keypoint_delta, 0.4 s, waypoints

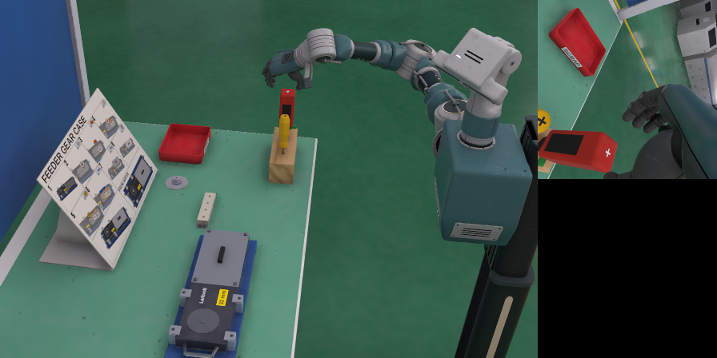R 75 980 1733, 11 87 48, -97 -1 25, 62, tips 15 9 124, 21 85 126, 4 86 125, -12 86 122, -28 88 109. Base. Camera 1236, 2 60 80, 100 -3 0

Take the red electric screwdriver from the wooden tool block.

R504578503495500504503501498t500500500i500500500m500500500r500500500l500500500 B500500500
